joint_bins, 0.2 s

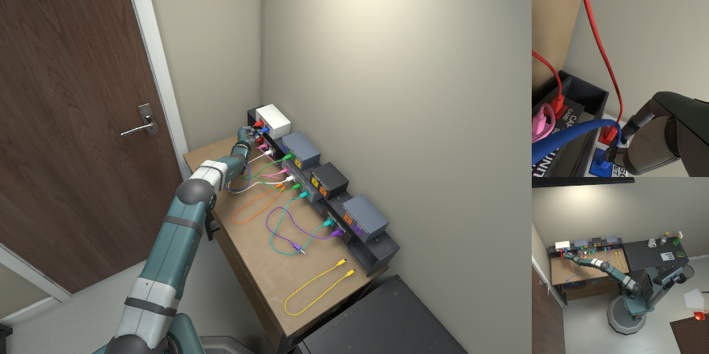R joints 44 69 59 -35 -72, 658 -623 159, 16 -96 -23, 97 11 21, 0, tips 15 40 124, 17 55 126, 6 45 63. Torso joints 619. Base. Camera -153 -144 977, 55 -35 -76, -51 -86 3

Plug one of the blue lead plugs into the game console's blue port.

128 129 125 130 129 0 128 128 128 128 128 128 128 128 128 128 128 128 128
